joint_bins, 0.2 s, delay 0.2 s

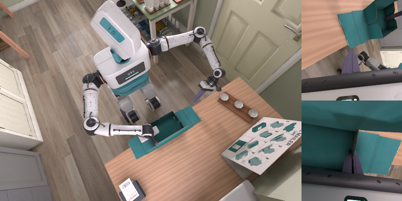R joints 98 23 -108 85 99 -77 61, 504 -105 796, 0 0 -100, -4 -100 0, 2. L joints 101 74 -114 89 135 -69 -11, 446 314 833, 3 -65 -76, -22 -74 63, 0. Torso joints 260. Base. Camera 742 -133 1954, -39 14 -91, 53 84 -9

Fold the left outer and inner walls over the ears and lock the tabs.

128 128 128 128 128 128 128 0 111 124 126 131 137 152 129 0 128 128 128 128
